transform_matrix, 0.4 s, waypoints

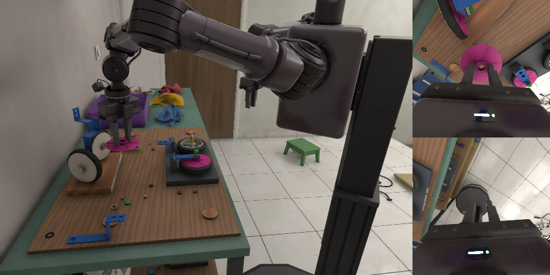R 335 -260 184, 0 0 -100, -29 -96 0, 26. L 529 297 187, 0 1 -100, -18 -98 -1, 31. Base. Camera -51 848 531, 43 -81 -40, -88 -48 2
right matrix: 0.958 -0.285 -0.003 0.335 -0.285 -0.958 -0.003 -0.260 -0.002 0.004 -1.000 0.184; gripper: 0.026
left matrix: 0.984 -0.175 0.001 0.529 -0.175 -0.984 0.006 0.297 0.000 -0.006 -1.000 0.187; gripper: 0.031
base: 0.000 0.000 0.000

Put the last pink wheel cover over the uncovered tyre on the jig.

right matrix: 0.958 -0.285 -0.002 0.335 -0.285 -0.958 -0.004 -0.260 -0.001 0.004 -1.000 0.184
left matrix: 0.984 -0.176 -0.002 0.496 -0.176 -0.984 0.000 0.158 -0.002 0.000 -1.000 0.186; gripper: 0.000
